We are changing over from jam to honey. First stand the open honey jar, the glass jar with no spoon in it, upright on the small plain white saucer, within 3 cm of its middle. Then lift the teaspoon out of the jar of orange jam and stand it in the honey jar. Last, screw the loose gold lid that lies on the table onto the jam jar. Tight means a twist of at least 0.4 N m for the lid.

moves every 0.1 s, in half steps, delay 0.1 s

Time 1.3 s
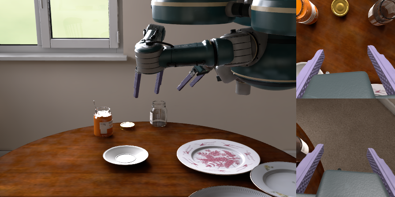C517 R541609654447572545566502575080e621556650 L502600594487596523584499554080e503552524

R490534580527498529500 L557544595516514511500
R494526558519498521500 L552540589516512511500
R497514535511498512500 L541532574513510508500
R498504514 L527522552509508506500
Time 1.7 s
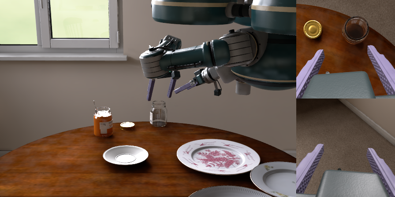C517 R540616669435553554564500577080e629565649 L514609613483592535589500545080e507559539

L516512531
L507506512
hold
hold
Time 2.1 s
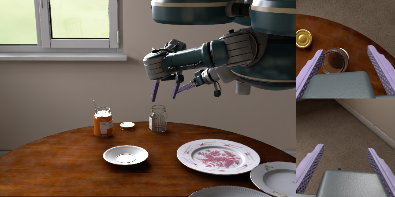C517 R540616670434552555564500577080e630566648 L517611619482591538590500543080e509561544

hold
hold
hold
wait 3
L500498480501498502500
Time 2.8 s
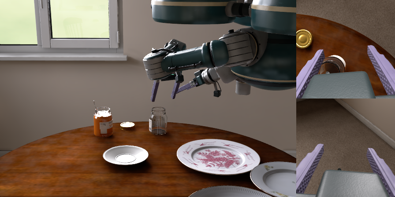C517 R540616670434552555564500577080e630566648 L517611619482591538590500543080e509561544

L499496458501496502500
L497496437500492500500
L498498424499488498500
L496504425499488498500
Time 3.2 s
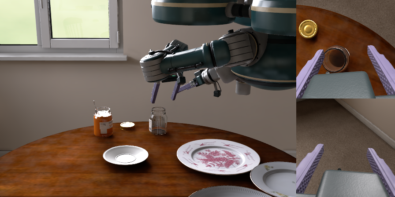C517 R540616670434552555564500577080e630566648 L516611609480590538588500547080e507562537

L494512436500490500500
L491528469
L490546500497498500500
R501500502 L486560521
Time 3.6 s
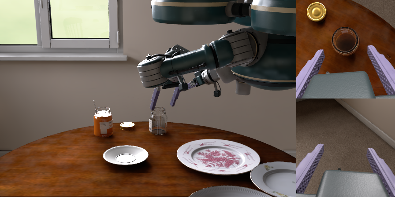C517 R540616670434552555564500577080e630566648 L515615599478590537585500552080e505563527

L485564526
L485560524
L487554520
L490544517e507510512
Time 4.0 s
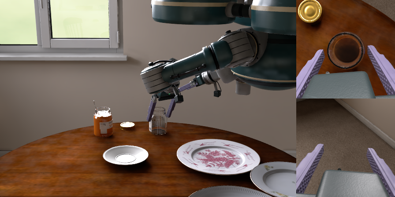C517 R540616670434552555564500577080e630566648 L512628604478591535585500552080e508568530

L491534514e506508511
L494518509
hold
L500500500
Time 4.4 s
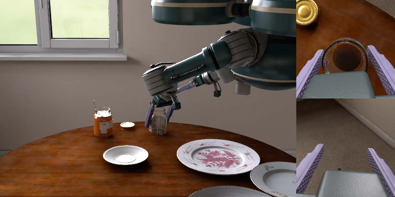C517 R540616670434552555564500577080e630566648 L510634607478591535585500552080e509571532

hold
L500500500500500500460
L500500500500500500460
L500500500500500500460
L500500500500500500460
L500500500500500500490
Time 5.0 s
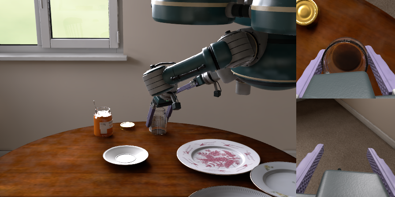C517 R540616670434552555564500577080e630566648 L510634607478591536585500552069e509571532

L500500500500500500490
L500500500500500500490
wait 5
L500476500
L498454494
L487438472
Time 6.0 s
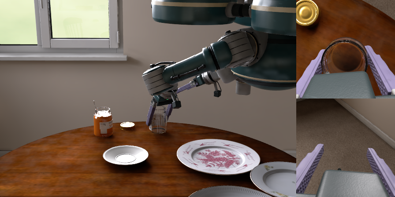C517 R540616670434552555564500577080e630566648 L510631607478591536585500552069e509570532

L473440448
L462460421
L455484404
L453496395
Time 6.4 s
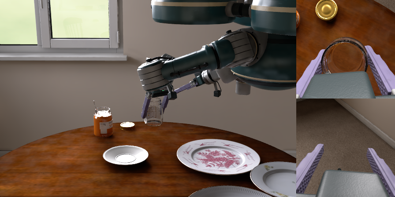C517 R540616670434552555564500577080e630566648 L504621594478591536585500552069e506564521

L453498395500502500500
L453498398
L453496398
L453496398
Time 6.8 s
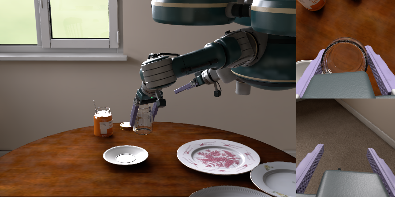C517 R540616670434552555564500577080e630566648 L495620572478591537586500551069e509557498

L454498399
L455502401
L458508409
L470522437
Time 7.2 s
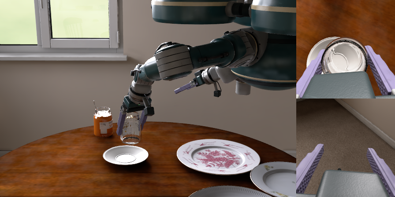C517 R540616670434552555564500577080e630566648 L485620551478591537586500551069e517547482

L483530468
L494522489
hold
L502500499
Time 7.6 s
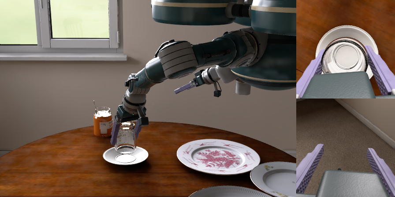C517 R540616670434552555564500577080e630566648 L482625544478591536586500551069e519545480

hold
L500502500
L500516500500502500500
L500532500
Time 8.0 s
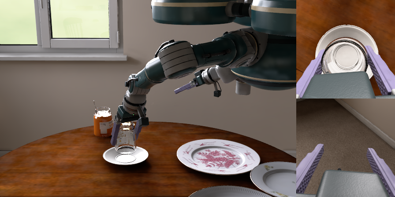C517 R540616670434552555564500577080e630566648 L482626544478591536586500551069e519545480

L500534500
L500524500
L499512498
hold
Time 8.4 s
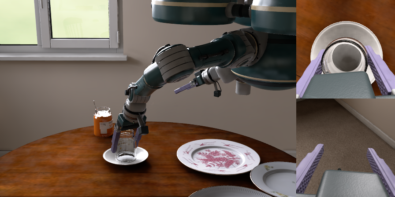C517 R540616670434552555564500577080e630566648 L482632544479591536586500551069e518547482

hold
L500502500500500500511
hold
hold
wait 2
